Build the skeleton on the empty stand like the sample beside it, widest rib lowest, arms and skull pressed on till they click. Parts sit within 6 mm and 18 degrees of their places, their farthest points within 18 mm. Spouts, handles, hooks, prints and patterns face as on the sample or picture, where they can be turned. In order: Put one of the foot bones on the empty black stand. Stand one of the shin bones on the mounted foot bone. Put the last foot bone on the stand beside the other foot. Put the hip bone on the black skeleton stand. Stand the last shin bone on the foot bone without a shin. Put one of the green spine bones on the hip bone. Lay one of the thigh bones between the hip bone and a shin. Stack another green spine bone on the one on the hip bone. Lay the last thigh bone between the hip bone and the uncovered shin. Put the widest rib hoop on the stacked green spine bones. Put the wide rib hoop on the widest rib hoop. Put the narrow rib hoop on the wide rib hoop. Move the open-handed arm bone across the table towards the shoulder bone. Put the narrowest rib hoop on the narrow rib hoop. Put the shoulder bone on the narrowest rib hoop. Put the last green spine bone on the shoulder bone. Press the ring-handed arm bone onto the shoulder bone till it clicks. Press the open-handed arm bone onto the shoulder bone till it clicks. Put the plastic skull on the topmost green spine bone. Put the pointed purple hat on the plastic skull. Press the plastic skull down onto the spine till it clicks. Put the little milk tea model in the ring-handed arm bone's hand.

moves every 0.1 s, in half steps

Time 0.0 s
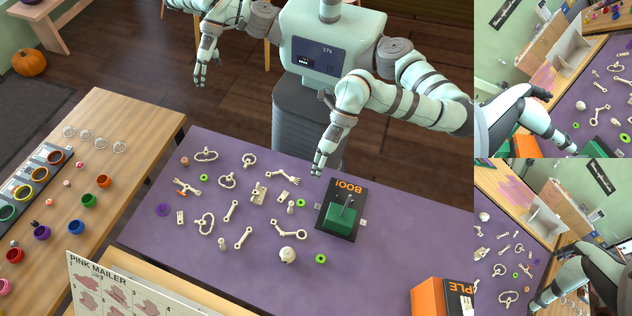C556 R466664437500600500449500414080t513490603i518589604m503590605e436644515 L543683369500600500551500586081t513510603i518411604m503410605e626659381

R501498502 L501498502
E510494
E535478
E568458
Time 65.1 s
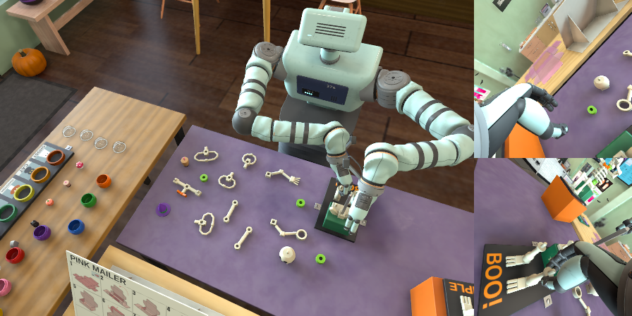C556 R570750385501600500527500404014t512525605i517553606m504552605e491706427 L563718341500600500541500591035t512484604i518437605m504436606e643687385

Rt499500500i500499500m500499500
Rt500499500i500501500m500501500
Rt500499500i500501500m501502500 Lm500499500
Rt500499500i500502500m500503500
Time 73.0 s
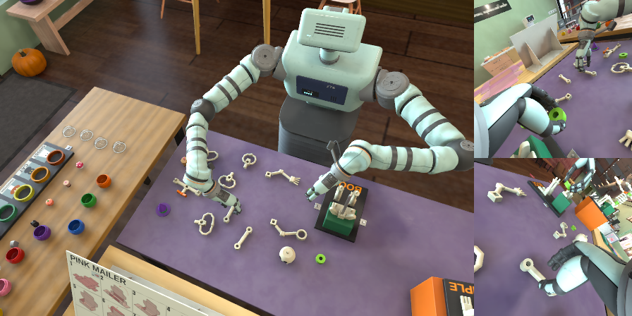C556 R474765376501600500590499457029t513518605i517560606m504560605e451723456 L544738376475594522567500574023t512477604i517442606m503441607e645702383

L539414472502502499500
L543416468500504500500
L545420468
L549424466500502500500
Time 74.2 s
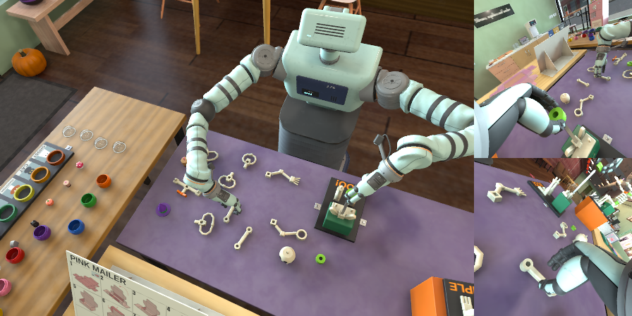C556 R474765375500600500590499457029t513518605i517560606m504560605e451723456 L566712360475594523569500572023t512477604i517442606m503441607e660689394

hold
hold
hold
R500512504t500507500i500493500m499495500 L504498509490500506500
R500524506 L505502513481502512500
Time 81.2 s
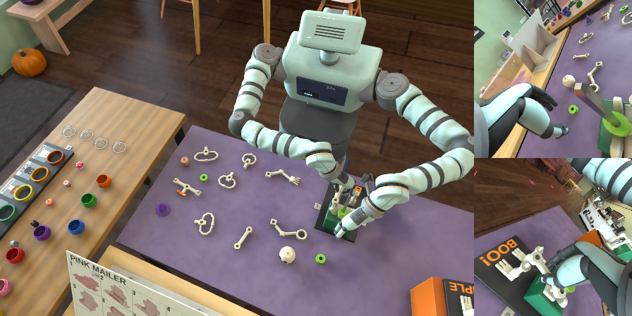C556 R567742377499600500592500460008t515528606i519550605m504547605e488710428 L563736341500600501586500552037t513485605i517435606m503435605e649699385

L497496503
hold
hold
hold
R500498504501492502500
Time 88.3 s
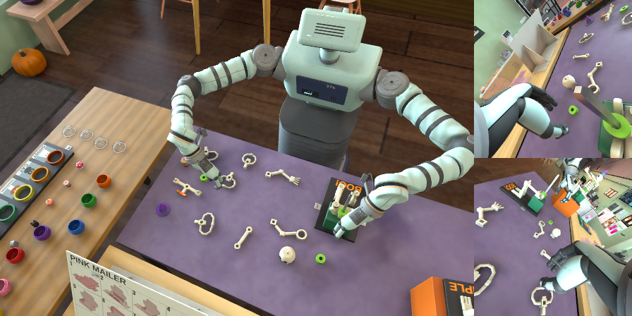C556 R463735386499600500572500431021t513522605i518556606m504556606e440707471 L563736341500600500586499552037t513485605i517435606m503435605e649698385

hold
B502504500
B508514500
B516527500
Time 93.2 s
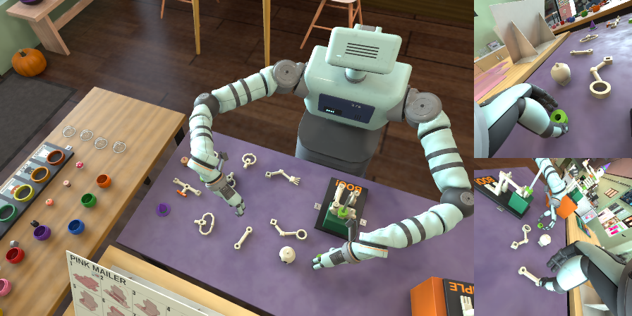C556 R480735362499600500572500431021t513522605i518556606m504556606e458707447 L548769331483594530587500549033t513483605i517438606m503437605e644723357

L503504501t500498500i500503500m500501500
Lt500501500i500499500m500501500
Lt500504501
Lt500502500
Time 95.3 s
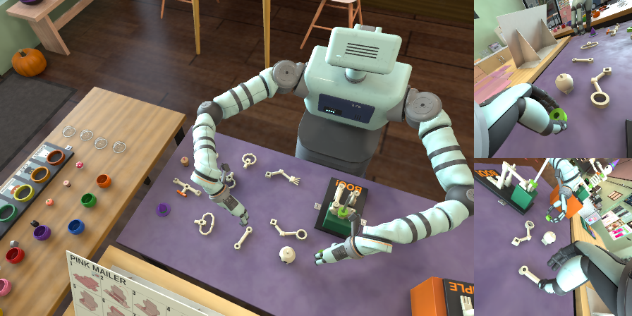C556 R482747357500600500576500435028t513519605i518559606m504560606e460712443 L548757331483594530587500549024t513479605i517443606m503443607e646718356

R517568472498486501500 L509402512t498493497i499503499
R514564475498488501500 L511400517500504500500t499490497i500502499e507442495
R512554480500492500500 L513400523t499487497e510442498
R509540486500494500500 L518402530500502500500
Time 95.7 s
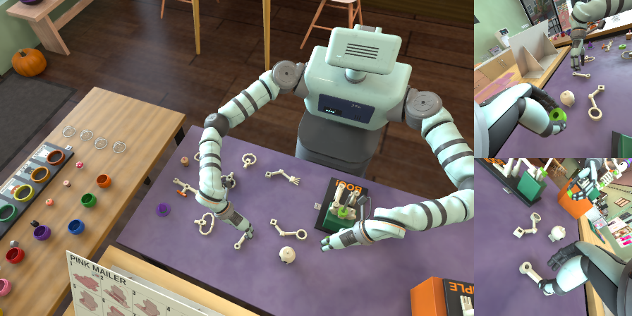C556 R485759352500600500581500441028t513519605i518559606m504560606e465720436 L550738334484594530588500547023t512478604i517442606m503442607e648705355

R507528491 L521404537500504500500
R503516497 L525410544
R503506501 L531416552502502499500
R501500502 L536424559502502499500
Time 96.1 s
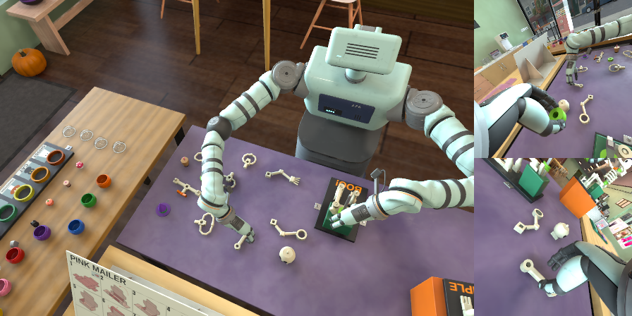C556 R486764350500600500582500442028t513519605i518559606m504560606e467723434 L557717345484594530589500546023t512477604i517442606m503441608e654694357

R501498502 L539432562500504500500
L540448564
L536468561502502499500
L525494542
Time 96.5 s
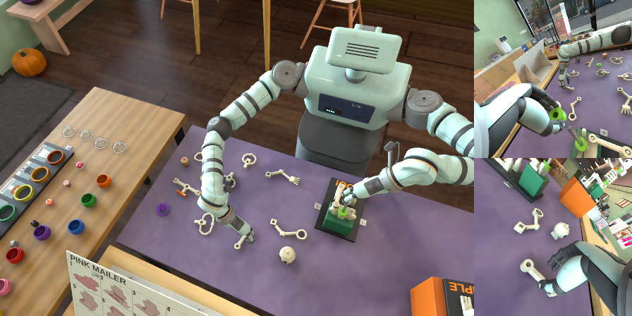C556 R486764350500600500581500442028t513519605i518559606m504560606e467723434 L564708357485594530590500544023t512477604i517442606m503441608e663687361

L513516523
L506518510
L501510504
L501502502
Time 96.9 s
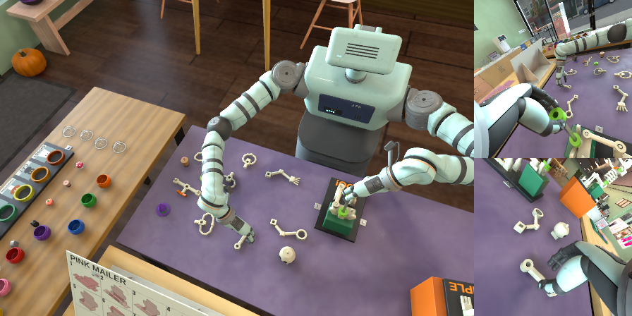C556 R486764350500600500581500442028t513519605i518559606m504560606e467723434 L566711360485594531590500544023t512477604i517442606m503441608e665688362

hold
hold
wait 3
R501512504t500507500i500494500m500494500 L505500507488500507500
R501524504 L509504512476502511500
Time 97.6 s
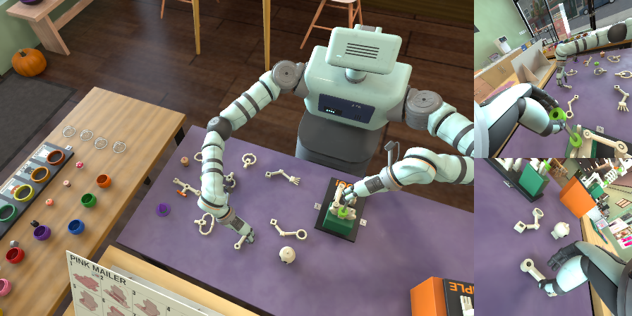C556 R486766350500600500582500442026t513520605i518558606m504558606e467724434 L566712360483595527590503544023t512477604i517442606m503441608e667689363

R501524504t500504500i500496500m500497500 L506504510482502509500
R501518504t500507498i500496499m500497499 L502502506
R501510502t500502500i500499500 L501504502
R501504502 L501506502
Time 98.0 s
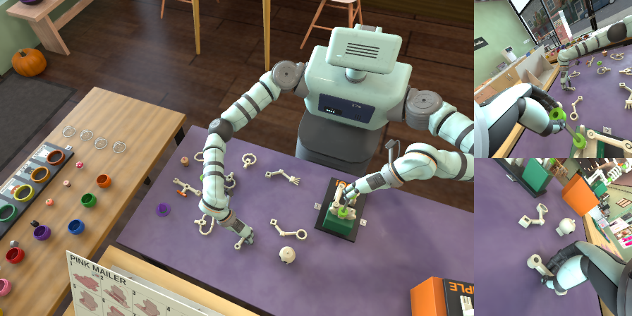C556 R486770350500600500582500442013t513527604i518553605m504553605e468726434 L567713361480596520590510543023t512477604i517442606m503441608e669689364

R501500502 L501506502
L501508502
Rt500499500 L501512502
L501518502504500499500
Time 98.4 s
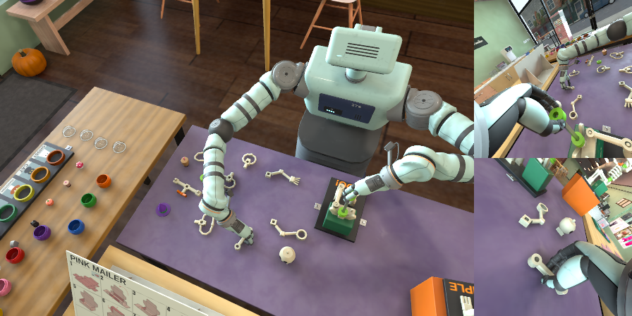C556 R486771350500600500582500442013t513527605i518553605m504553605e468726434 L567716361480596520590510543023t512477604i517442606m503441608e670691364

L500530500510502494500
Rt500498500 L498542501516502492500
L498554501514502492500
Rt499499500 L500562500
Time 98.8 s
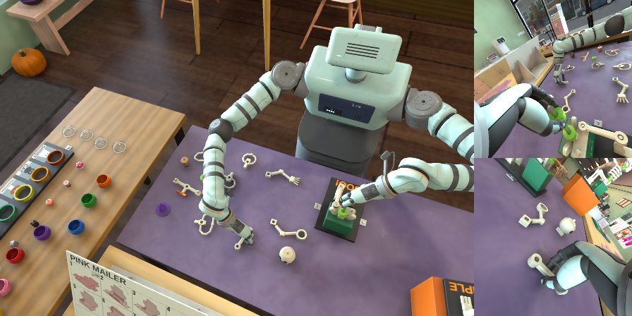C556 R486771350500600500581500442014t513526605i518553605m504553605e468726434 L567725361485594530591501542023t512476604i517441606m503441608e668695362

L501560502504500499500
L501552504
L501538502
L501526502
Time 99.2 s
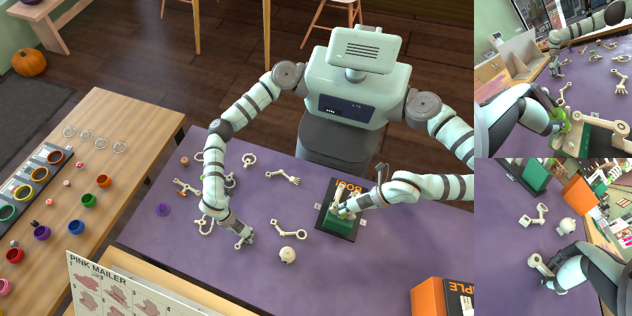C556 R486771350500600500581500442015t512525605i518553605m504553605e468726434 L567737361485594531591500542023t512476604i517441606m503441608e668701362

Ri500500499 L501518502
L501510502
Rt501500500
Ri500500501
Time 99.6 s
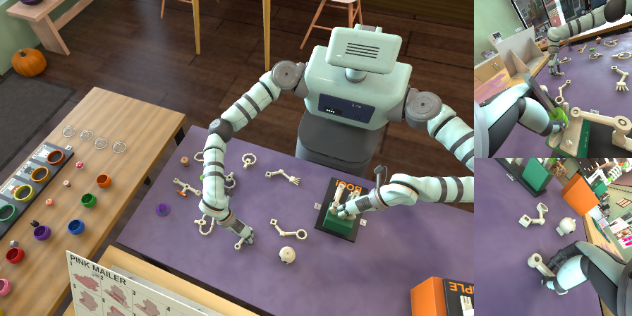C556 R486771350500600500581500442014t512525604i518553605m504553605e468726434 L567740361485594531591500542023t512476604i517441606m503441608e668702362

Rt501501500i500500501
hold
hold
Rt500505500m499495500
Rt501510499i500495500
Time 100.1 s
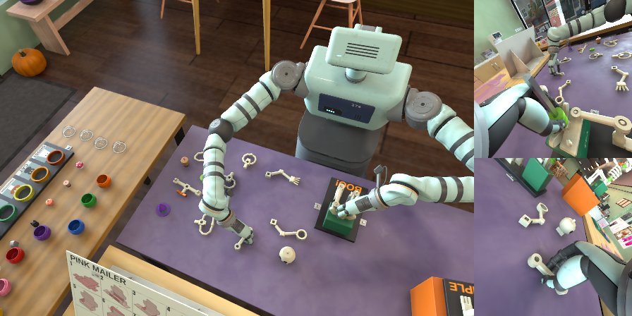C556 R486771350500600500581500442011t513528605i518553606m503551605e468726434 L567740361485594531591500542023t512476604i517441606m503441608e668702362

Rt501511498m500494499
Rt501513497m501494499
Rt501516494m501493498 L501500502
Rt500516494
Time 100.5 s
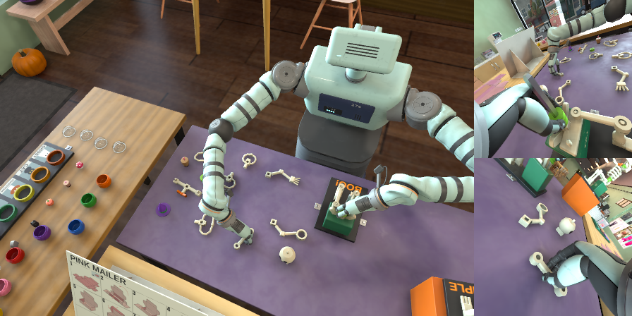C556 R486771350500600500581500442007t514531605i518552606m504550606e468726434 L567740361485594531591500542023t512476604i517441606m503441608e668702362

Rm500492497
hold
hold
R503484503 Lt500495499i500501500m500504499
R510468505 L498498501t499500500i500501500m500501500
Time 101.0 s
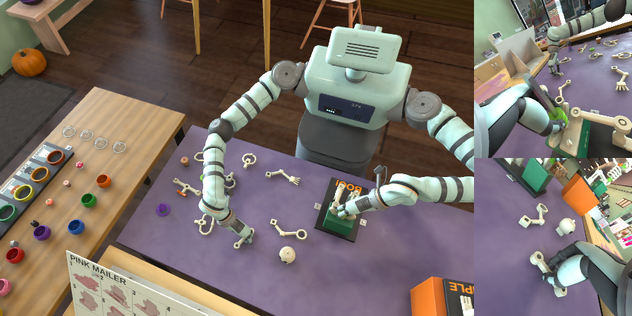C556 R486770350500600500581500442007t514532604i518553607m503550607e468726434 L567740361485594531591500542023t512477604i518441606m503441608e668702362

R520450507 Lt500501500i500499500m500499500
R530434510500498500500 Lt500501500i500498500m500498500
R538420511 L502486499t500501500i500497500m500497500
R547414512500496500500 L505472496498502501500t500502500i500496500m500497500
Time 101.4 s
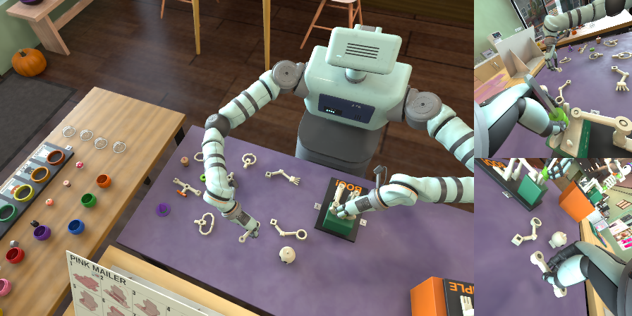C556 R492756352500600500582500443007t514532604i518553607m503550607e466720435 L567740360486594531591500542028t511479604i518439606m503439608e668702362

R553412514e497454493 L513462484495508498500t501507500i500494500m500493499
R555412515499496498500 L523462472490514495500t501506500i500497500m501496498
R555412515499496498500 L531472462485520495500m501499498
R555414515500496500500 L535484457483524496500
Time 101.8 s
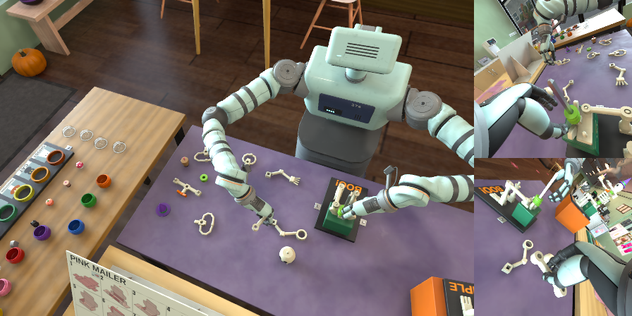C556 R504737355500600499584500445007t514532604i518553607m503550607e465710434 L571733354491596526595500533038t512485604i518435606m503434606e670699363

R557414514502496499500 L535494458483526494500
R558416516502494499500 L534500461481528495500m500501500
R560418517499494498500 L532502460481528496500
R565424520499496498500 L532504462481526496500
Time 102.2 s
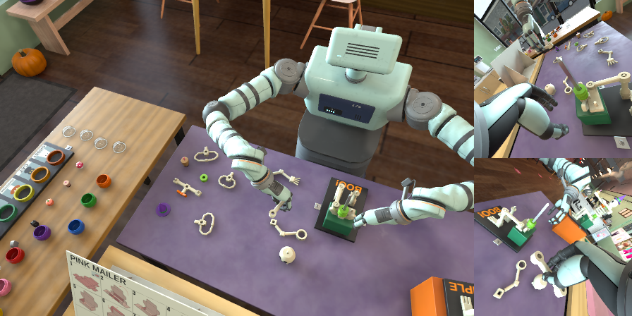C556 R517719358500600500586500448007t514532604i518553607m503550607e467699430 L579733344498599514599500512038t512485604i518435606m504435606e672700364

R574434525500496500500 L533506464482524498500
R582448528500494500500 L531508464485520499500
R589468532499494498500 L526508468487516499500
R591486536499494498500 L520506475491512499500
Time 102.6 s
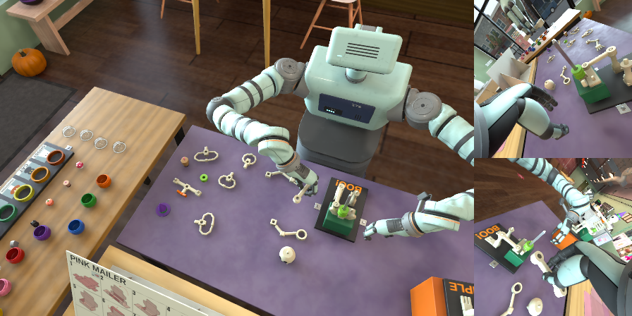C556 R535708363499600500587500452006t514532604i518553607m503550607e472692426 L586735336500600502600500496038t512486604i518435606m504436606e673702364

R589508536 L512502487496506500500
R587526537502496499500 L505498496
R581540537502494499500
R576552537499494498500
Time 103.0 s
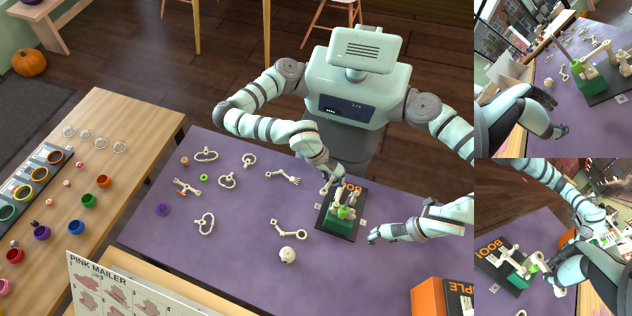C556 R554714371499600500589501455006t514532604i518553607m503550607e477692421 L588736333500600500600500493038t512486604i518435606m504436606e674702365

R573558534499496498500
R572560530499496498500
R570566527
R567566519499496498500
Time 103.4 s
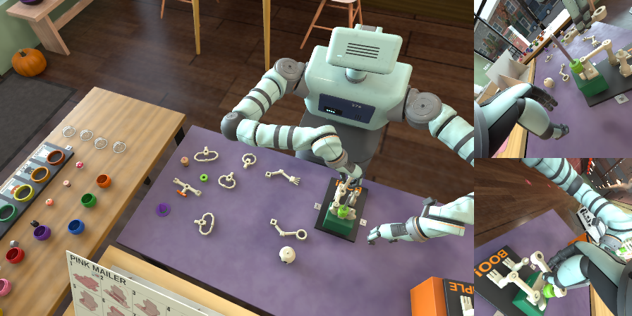C556 R571728377500600500590500457006t514532604i518553607m503550607e484699415 L588736333500600500600500493038t512486604i518435606m504436606e673702365

R555564504
R541558489500498500500
R517540478
R501522474
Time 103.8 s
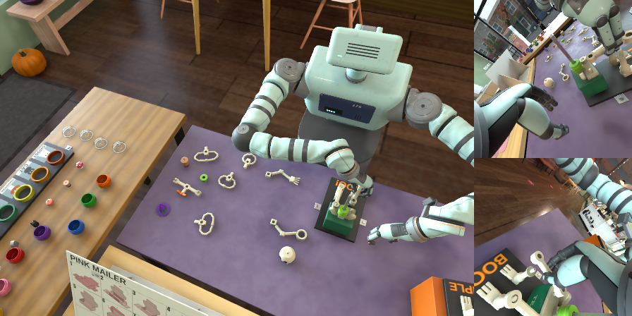C556 R580740376499600500591501459006t514532604i518553607m503550607e491707410 L588736333500600500600500493038t512486604i518435606m504436606e673702365

R495510481 L499496503
R495502493
hold
hold
hold
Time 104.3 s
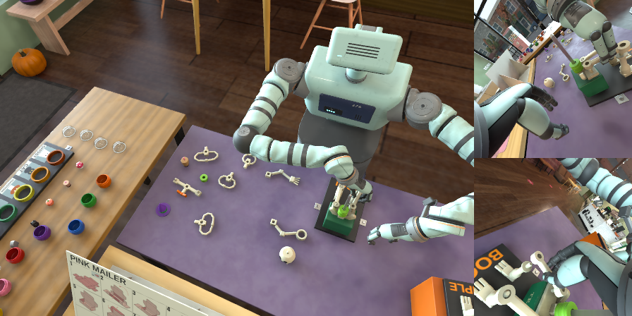C556 R579743372500600500591500459006t514532604i518553607m503550607e492709410 L588736333500600500600500493038t512486604i518435606m504436606e673702365

hold
R496496501 L497498503
hold
hold
hold
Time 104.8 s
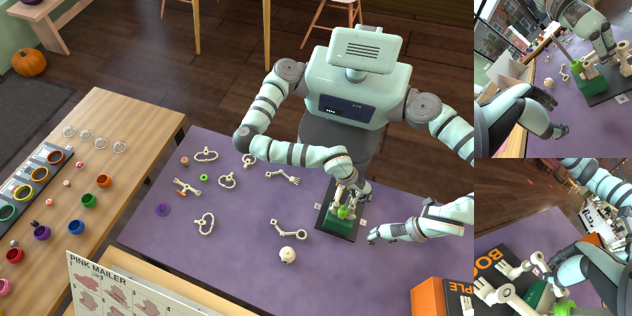C556 R579743372500600500591500459006t514532604i518553607m503550607e491709410 L588736333500600500600500493038t512486604i518435606m504436606e673702364

R495498504495488493500
R493500505491478488500
R491500504491476487500
R491500504493478488500
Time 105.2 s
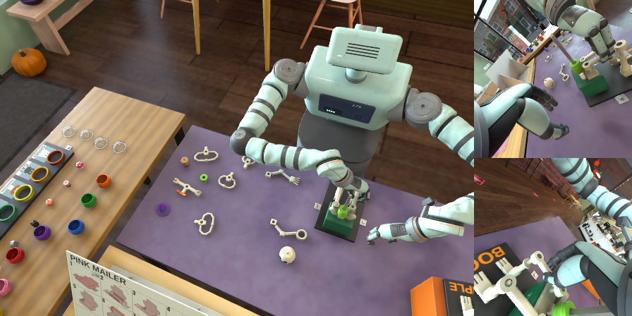C556 R578743372507600495595492471006t514532604i518553607m503550607e489714412 L588736333500600500600500493038t512486604i518435606m504436606e673702365

R495502504497486493500
R499502503
R501502502
R501504504
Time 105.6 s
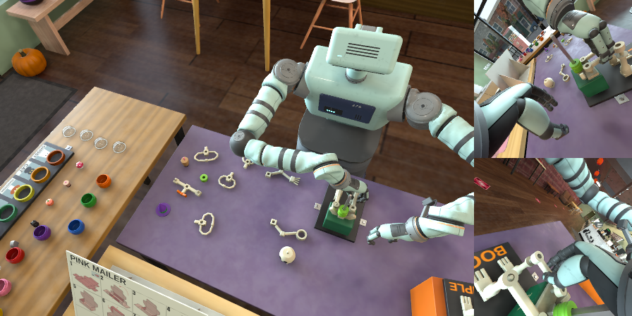C556 R578744372511599495597488477006t514532604i518553607m503550607e488718413 L588736333500600500600500493038t512486604i518435606m504436606e673702365

R500506504
R499506503
R499506503
R499506503
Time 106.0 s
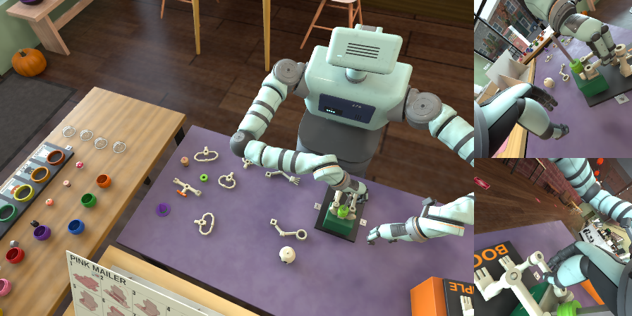C556 R578746372511599495597488477006t514532604i518553607m503550607e488719413 L588736333500600500600500493038t512486604i518435606m504436606e673702365

R499506503
R499504503
R500502504498502501500
R500500504
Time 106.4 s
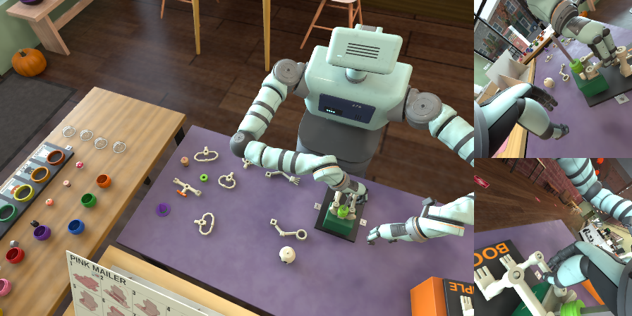C556 R578748372510599494597489477007t514532604i518553607m503550607e488720414 L588736333500600500600500493038t512486604i518435606m504436606e673702365

R499498503
hold
hold
Rt500511496i500496499m500493497 Lt500502500i500498500m500498500
R501498502t500504499i500499500m500498499 Lt500508500i500493500m500492500
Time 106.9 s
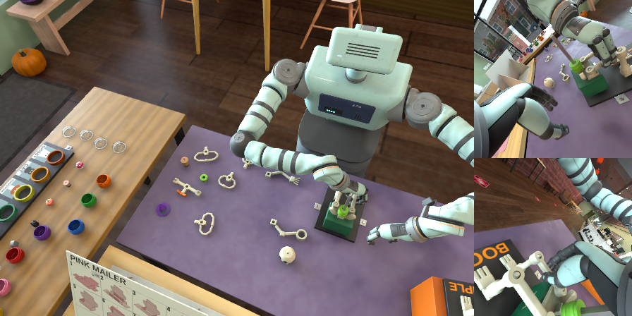C556 R578748372510599494597489477007t514532604i518553607m503550607e488720414 L588736333500600500600500493040t512487604i518434606m504434606e673702365

R503496501t500499500i500501500m500501500 Lt500510500i500491500m500490500
R503494503t500499500i500501500m500501500
R499482503t500498500i500502500m500502500
R491468504t500498500i500502500m500502500
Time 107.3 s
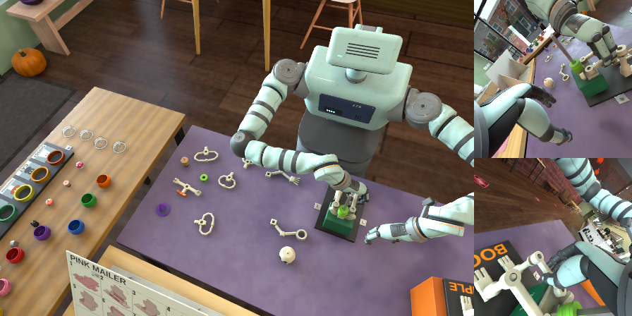C556 R578745372510599494597489477011t514530605i518555607m503553607e488719413 L588736333500600500600500493057t512495605i518426606m503426606e673702365

R470456505500502500500t500494499i500504499m500505499
R446452506500506500500t499493500 L495494504
R423458506503512501500i500501499m501503499 L479488508498504501500
R405470509503514503500i499499499m501500499 L462482513496510500500
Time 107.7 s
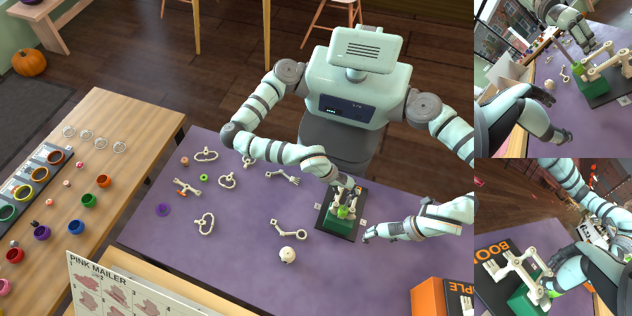C556 R564737373509599494595489470021t513523605i518558606m503557606e480713418 L585735334500600499600500491057t512496604i518426606m503425606e672703364

R398480509503516503500 L441474520494516500500e452496476
R396488508503518503500i500499500 L427468528493524503500
R396494508503520503500 L421470535491530504500
R396498508504520505500 L421474541491532504500
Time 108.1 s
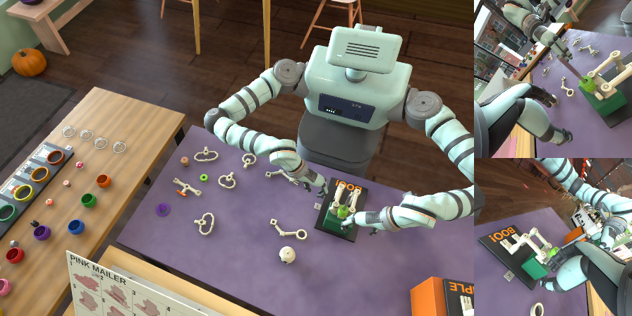C556 R544735374507600495591492459021t513523605i518557606m504556605e467710432 L571730339498600495597500475057t512496604i518426606m503425606e660702358

R396500508504520505500 L427480545491534504500
R396498508504522505500 L433486547491534505500
R398500507504522505500 L438490552492534507500
R398500507503520503500 L444496556492534507500
